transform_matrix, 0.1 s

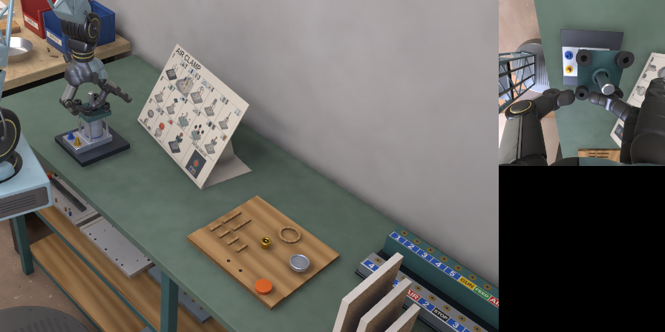R 402 277 164, 0 -1 -100, 99 17 0, 22, tips 0 -24 158, 30 120 161, 0 21 160, -30 123 158. Camera -98 -1224 1187, 48 63 -61, 84 -54 10
matrix: -0.169 0.986 0.001 0.402 0.986 0.169 -0.006 0.277 -0.006 0.000 -1.000 0.164; gripper: 0.022; thumb: 0.000 -0.024 0.158; index: 0.030 0.120 0.161; middle: 0.000 0.021 0.160; ring: -0.030 0.123 0.158

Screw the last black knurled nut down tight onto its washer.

matrix: -0.370 0.929 -0.005 0.403 0.929 0.370 -0.006 0.276 -0.003 -0.006 -1.000 0.163; thumb: 0.000 -0.023 0.158; index: 0.030 0.124 0.158; ring: -0.030 0.124 0.157
